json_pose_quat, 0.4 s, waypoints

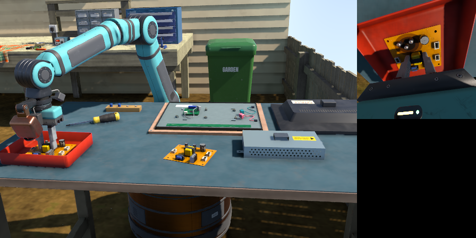R 797 -295 882, 0 0 -100, 6 100 0, 31. Base. Camera 1706 240 1296, -93 -12 -33, -12 99 -4
{"arm": {"position": [0.797, -0.295, 0.882], "rotation": [0.000, 0.031, 1.000, 0.001], "gripper": 0.031}, "base": [0.000, 0.000, 0.000]}

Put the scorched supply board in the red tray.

{"arm": {"position": [0.797, -0.295, 0.877], "gripper": 0.000}}
